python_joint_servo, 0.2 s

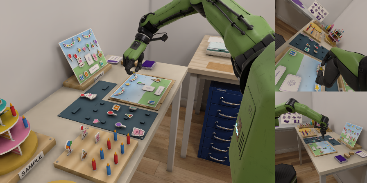R joints -47 116 62 67 61, 464 -512 87, 12 1 -99, 39 92 6, 9, tips 18 29 107, 18 62 108, 6 45 65, -10 43 58. Torso joints 580. Base. Camera 230 346 522, 21 -84 -51, -97 -24 -1
arm.servo_j([-0.815, 2.030, 1.087, 1.162, 1.068])
arm.gripper.move(0.009)
arm.move_thumb(0.018, 0.029, 0.107)
arm.move_index(0.018, 0.062, 0.108)
arm.move_middle(0.006, 0.045, 0.065)
arm.move_ring(-0.010, 0.043, 0.058)
torso.move(0.580)
base.move(0.000, 0.000, 0.000)

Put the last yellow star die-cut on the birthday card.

arm.servo_j([-0.812, 2.035, 1.075, 1.179, 1.074])
arm.gripper.move(0.000)
arm.move_thumb(0.017, 0.031, 0.106)
arm.move_index(0.019, 0.056, 0.106)
arm.move_ring(-0.010, 0.042, 0.058)
torso.move(0.552)
